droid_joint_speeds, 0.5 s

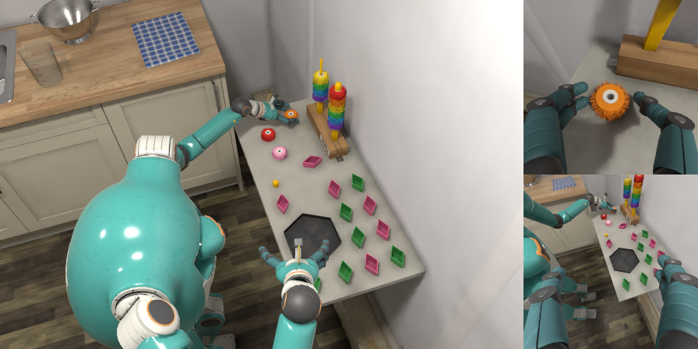R joints 62 66 -14 125 115 -71 74, 367 -80 360, 3 81 -58, 100 -5 -2, 126, tips 0 -75 146, 12 74 147, -12 74 147. L joints 6 36 41 86 -135 47 -104, 433 700 31, 76 33 -56, 39 -92 0, 64, tips 0 41 145, 12 -40 147, -12 -40 146. Torso joints 462. Base. Camera 319 -630 1349, -1 62 -78, 100 -7 -7

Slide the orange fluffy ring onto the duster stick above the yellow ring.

[0.01, 0.00, -0.01, 0.00, 0.00, 0.00, 0.00, 0.00, 0.000, 0.000, 0.000, 0.000, 0.000, 0.000, 0.000, 0.000, 0.000, 0.02, -0.01, -0.03, -0.07, 0.01, -0.06, -0.04, 0.70, 0.000, -0.018, 0.000, 0.000, 0.018, 0.000, 0.000, 0.013, 0.000, 0.000, 0.000, 0.000, 0.000]
